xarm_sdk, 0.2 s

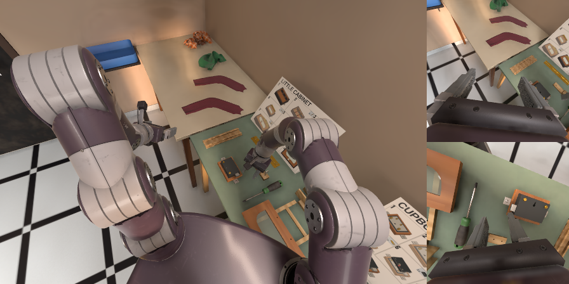R 434 -8 98, -14 15 -98, 31 95 10, 43. L 396 366 311, 75 7 -66, 5 -100 -5, 94. Base. Camera 12 25 865, 56 19 -81, 32 -95 0
right.set_servo_cartesian([434.3, -7.6, 97.8, 173.9, -10.5, 163.2])
right.set_gripper_position(391)
left.set_servo_cartesian([396.5, 366.2, 310.8, -175.4, -48.7, -0.7])
left.set_gripper_position(850)
base.move(0.0, 0.0, 0.0)

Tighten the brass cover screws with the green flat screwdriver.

right.set_servo_cartesian([434.0, -24.5, 98.9, 168.8, -9.1, 185.2])
left.set_servo_cartesian([396.3, 366.3, 310.8, -175.3, -48.8, -0.8])
